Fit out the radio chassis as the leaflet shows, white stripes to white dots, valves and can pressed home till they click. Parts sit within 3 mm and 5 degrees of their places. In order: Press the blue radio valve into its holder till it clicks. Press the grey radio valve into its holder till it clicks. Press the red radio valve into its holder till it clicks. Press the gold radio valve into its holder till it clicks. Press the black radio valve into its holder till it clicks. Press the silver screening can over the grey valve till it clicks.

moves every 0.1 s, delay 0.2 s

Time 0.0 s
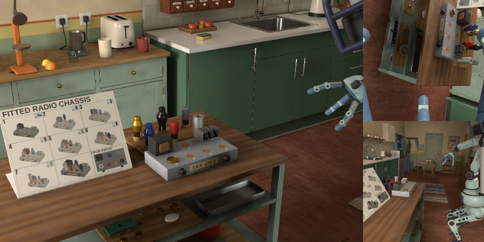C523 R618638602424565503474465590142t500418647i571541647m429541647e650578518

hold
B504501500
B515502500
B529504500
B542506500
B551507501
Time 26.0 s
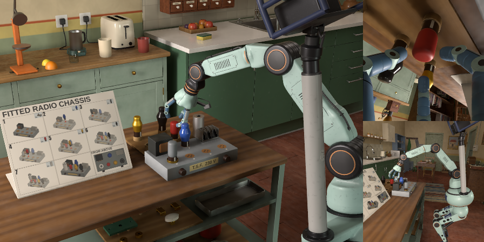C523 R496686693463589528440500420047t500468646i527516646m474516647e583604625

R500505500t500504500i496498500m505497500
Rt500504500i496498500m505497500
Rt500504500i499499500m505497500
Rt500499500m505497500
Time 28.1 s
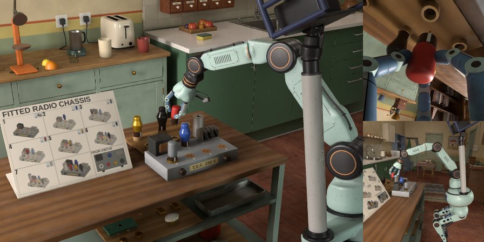C523 R497670687464587533432499427030t500474646i520513646m484510645e590593616

R511477457500512502500t500528485i469478477m527481480
R512481455498511501500t500531483i466477474m530479476
R513489454496511499500
R513499453495512497500
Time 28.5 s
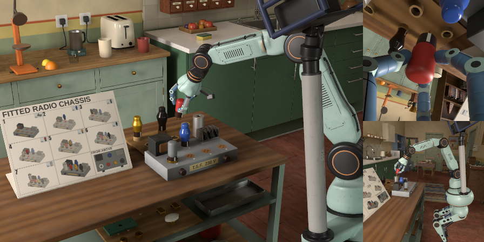C523 R502658669467585540420497440029t500474646i520512646m484510645e599584605

R511514457494512496500i467476474m529479477
R509528463493511494500
R506539474493511494500
R503544484494511494500
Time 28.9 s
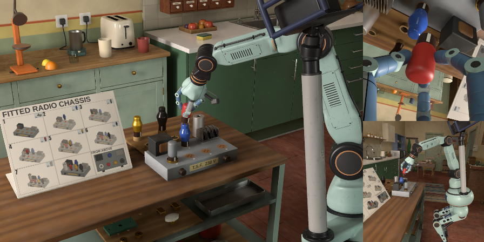C523 R508660650477589539411496455029t500474646i520512646m484510645e601582601

R502541491495510496500
R501533496496508498500t500528485i469477476m526480480
R501519498498505499500t500526487i473479480m522482484
R500506499t500523489i477481484m518484488
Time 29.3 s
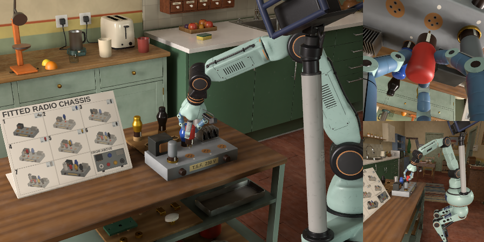C523 R510678643489593535405500470029t500474646i520512646m484510645e593586602

hold
Rm518484488
hold
R500502500499499500500
R500504499498499499500
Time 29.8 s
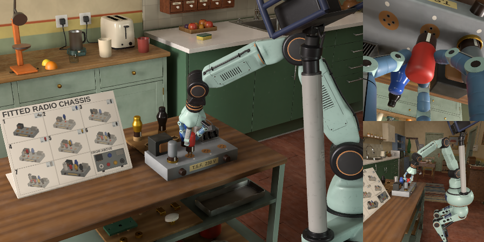C523 R510681643491594534404500473030t500474646i520512646m484509645e592587602

R500504499
Rt501524488i477481484m517484488
R499503501
R499505502
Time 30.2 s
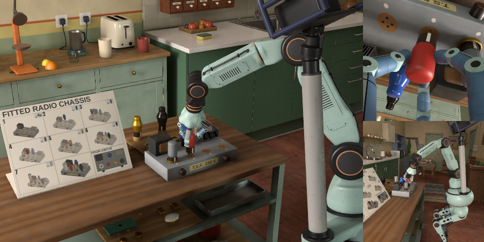C523 R510682643491594532404501472030t500474646i520512646m484509645e591587603

R499507501
R500508499
R501506499t501526487i475480483m519483487
Rt501529484i473478479m522482484
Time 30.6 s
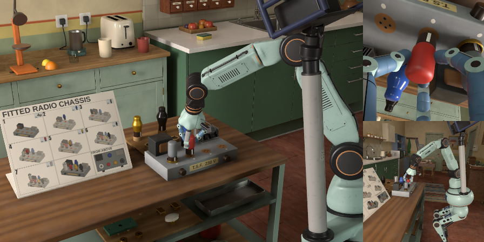C523 R509684643491594532404500472030t500474646i520512646m483509645e590588603

Rt501532482i469476476m526480481
Rt501533481i468476474m527479479
R500503500t501531483
R500507501
R500511501
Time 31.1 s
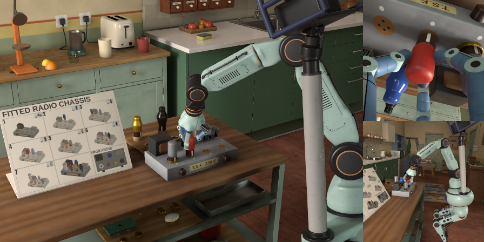C523 R509685643491594532404500472029t500474646i520512646m484509645e590588603

R500515501500500500500
R500517502t500530484i466480475m533482474
R500514502
R501512501
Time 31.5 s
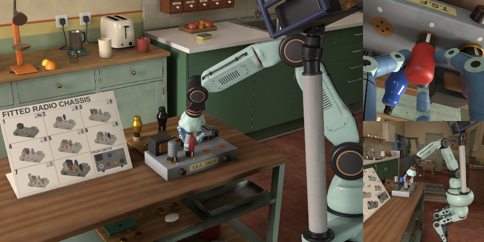C523 R509687643490594532404500472029t500474645i520512645m483509645e589589604

R500508501
R500503501
R500500500
R500498500
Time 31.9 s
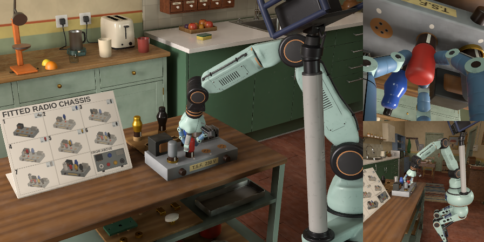C523 R509687643491594532404500472029t500475645i520513645m484510645e589588604

hold
Rt500524489i471481480m527483481
Rm526483481
Rt500527487i468480477m529482478
Rt500522490i474483483m524485483
Rt500508497i490494496m509495496
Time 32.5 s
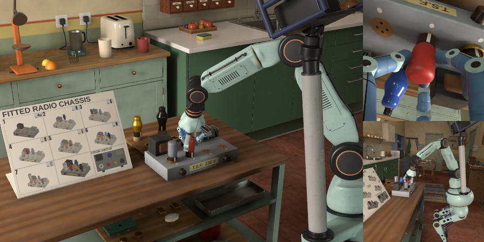C523 R509687643491594532404500472030t500474645i520513646m484510645e590588604

R500500500t500499500i501501500m499501500
Rt500497500i503502500m497502500
Rt500495500i504502500m496502500
Rt500482500i516508500m480511500
R500498500t500481501i518509500m478512501
R500486500501499500500t500488501i514507500m483509501
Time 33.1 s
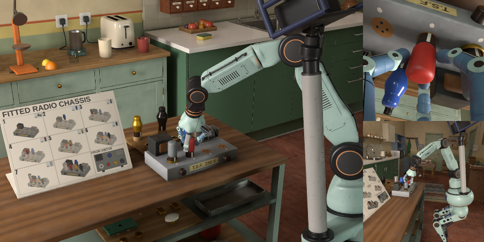C523 R509687643491594532404500472044t500467646i526516646m478514646e590588604

R499474501502497501500
R495467507505493503500
R490467514507489505500
R484472520509487507500
